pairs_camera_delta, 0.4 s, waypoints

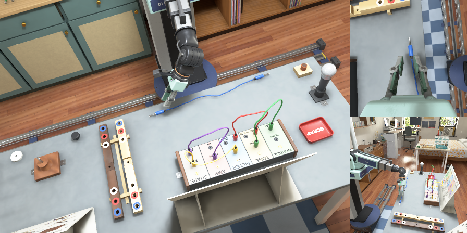R -36 -64 1290, -41 67 62, -22 -73 65, 26. Base. Camera 1903, -14 -54 -83

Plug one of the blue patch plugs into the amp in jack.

position x=-21 y=+37 z=+43 rotation rx=+5.3 ry=-6.1 rz=-2.9 | base forward=+0 left=+0 turn_left=+0.0
